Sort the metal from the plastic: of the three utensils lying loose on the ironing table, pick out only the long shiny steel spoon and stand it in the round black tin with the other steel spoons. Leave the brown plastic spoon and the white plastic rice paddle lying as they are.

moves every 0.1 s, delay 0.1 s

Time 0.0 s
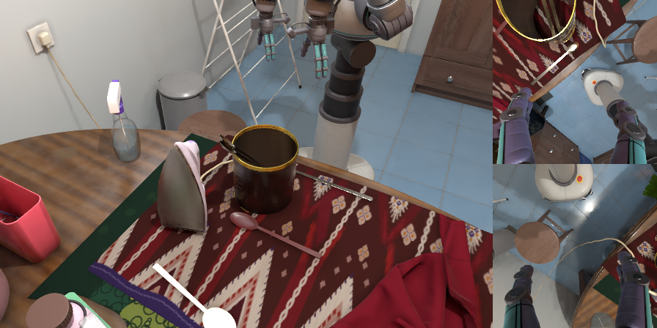C544 R511638511500600500530500404083t500450596i508549597m492549597e528575560 L535614449500600500470500596083t500550596i508451597m492451597e560561497

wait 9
L500501500
L501509499500501500500t500496500i500504500m500504500
L502517497500503500500t500493500i500507500m500507500
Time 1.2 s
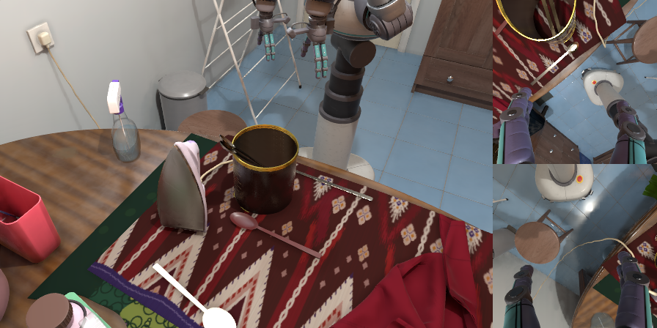C544 R511638511500600500530500404083t500450596i508549597m492549597e528575560 L535614449500600500470500596083t500550596i508451597m492451597e560561497

L503524495500508500500t500490497i500510497m500510497
L503528494500513500500t500489493i500511493m500511493
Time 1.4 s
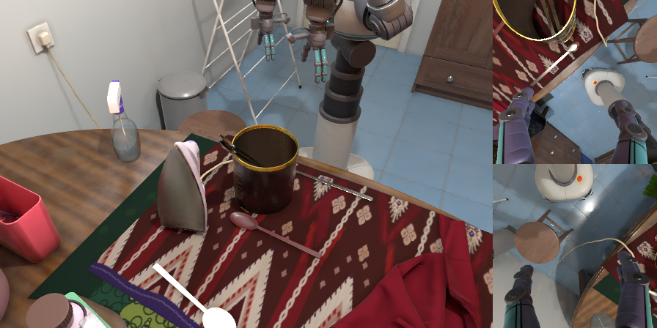C544 R511638511500600500530500404083t500450596i508549597m492549597e528575560 L536618448500600500473500596081t500547596i508454597m492454597e560562496

L503530494500516500500t500490492i500511491m500511491
L503530494500517500500t500491491i500511490m500511490
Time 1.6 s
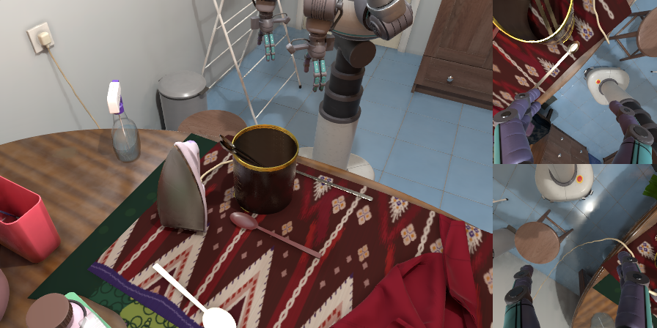C544 R511638511500600500530500404083t500450596i508549597m492549597e528575560 L536624447500600500482500598067t500540594i508462595m492462595e559562494

L503530494500518500500t500491493i500510493m500510493
L504530494500519500500t500490495i500510496m500510496
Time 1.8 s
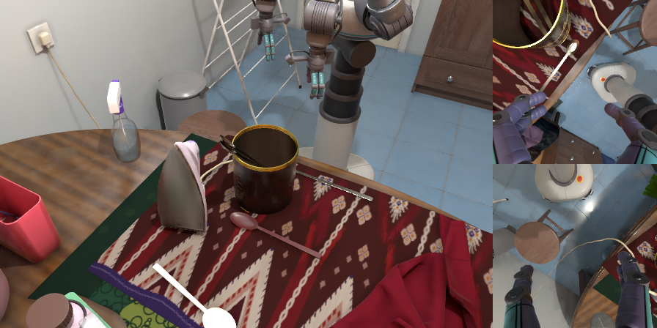C544 R511638511500600500530500404083t500450596i508549597m492549597e528575560 L537631445500600500495500600054t500534589i508469589m492469589e559563490

L504530494500519500500t500491497i500510498m500510498
L503530494500518500500t500492499i500505499m500505499
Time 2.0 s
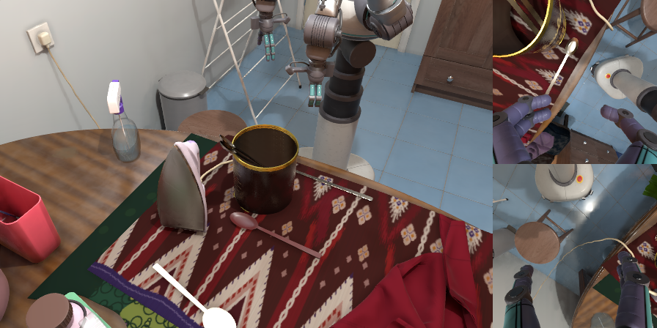C544 R511638511500600500530500404083t500450596i508549597m492549597e528575560 L538638444500600500509500600043t500528585i508474585m492474585e558565486

L503530495500518500500t500492500i500505500m500505500
L503529495500518501500t500497500i500505500m500505500
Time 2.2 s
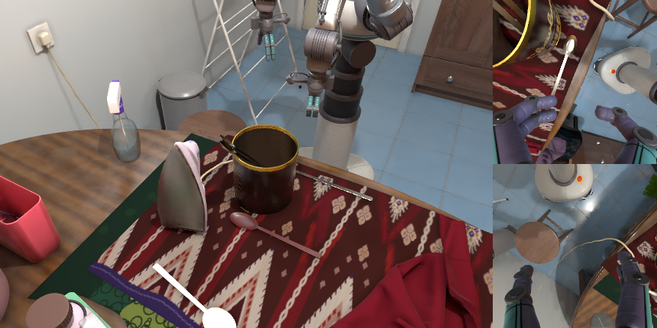C544 R511638511500600500530500404083t500450596i508549597m492549597e528575560 L538644443500600500523500597032t500523584i508479585m492479585e558567481

L502528495500515501500t500499500
L502527495500512500500t500499500
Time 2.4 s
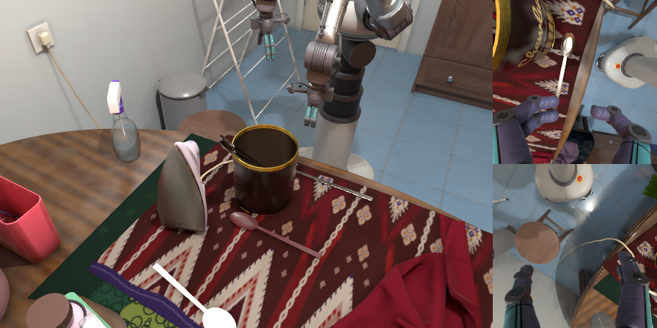C544 R511638511500600500530500404083t500450596i508549597m492549597e528575560 L539651441500600500536500593027t500519584i508481585m492481585e558570477

L502524496499508500500t500498500
L502519497499504500500t500500499i500501500m500501500
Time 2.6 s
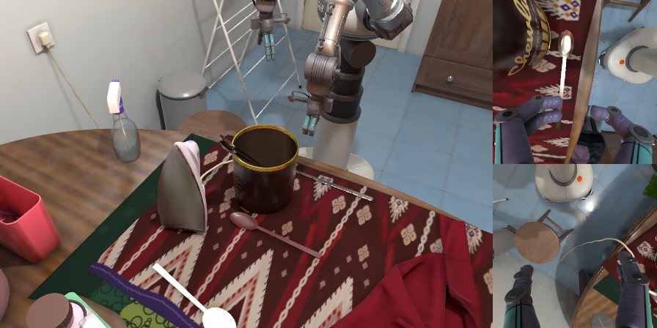C544 R511638511500600500530500404083t500450596i508549597m492549597e528575560 L539657440500600501545499589025t500520584i508484585m492484585e557573473

L501510499500502500500t500494498i500506498m500506498
Lt500498500i500499500m500499500
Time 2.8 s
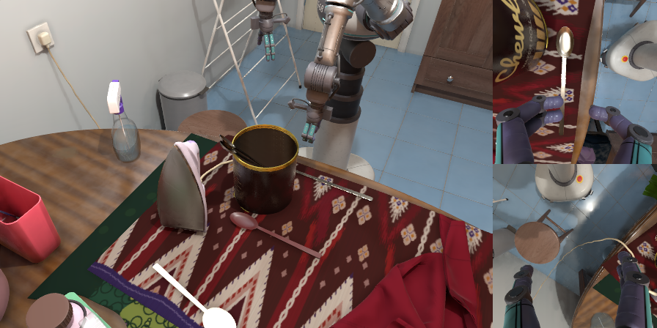C544 R511638511500600500530500404083t500450596i508549597m492549597e528575560 L540662440500600500548500588023t500518584i508484585m492484585e556575470

Li500499500m500499500
hold
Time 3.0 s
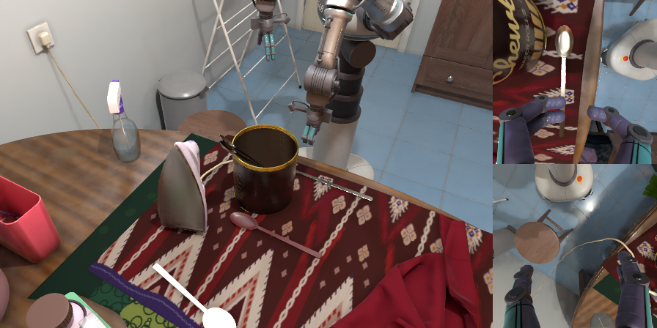C544 R511638511500600500530500404083t500450596i508549597m492549597e528575560 L540662439500600500549500587018t500516583i508487584m492487584e556576470

L500502500
L499511497
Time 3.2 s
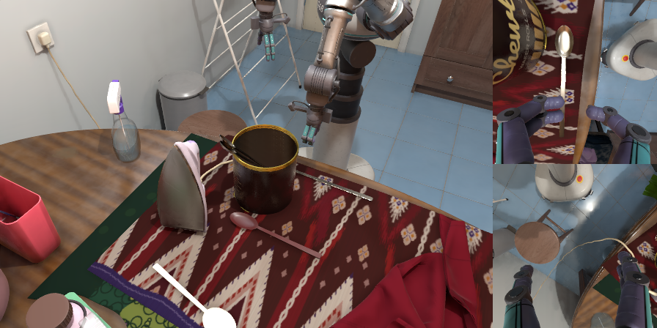C544 R511638511500600500530500404083t500450596i508549597m492549597e528575560 L540662439500600500549500587020t500516584i508485584m492485584e556576470

L497522494
L495535492
